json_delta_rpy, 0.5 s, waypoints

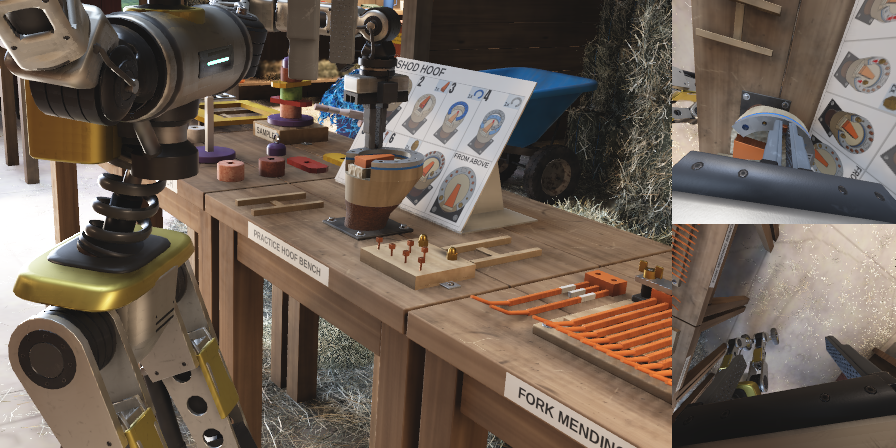R 352 -381 383, 0 0 -100, 0 -100 0, 110. L 234 465 145, 0 0 -100, 70 72 0, 7. Base. Camera 519 -1034 452, -22 93 -29, 97 24 4

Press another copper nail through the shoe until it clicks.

{"right": {"position": {"x": -0.1, "y": -0.2, "z": -0.3}}, "left": {"position": {"x": -0.5, "y": 0.2, "z": 6.6}, "grip": 0.20}, "base": {"forward": 0.0, "left": 0.1, "turn_left": 0.0}}
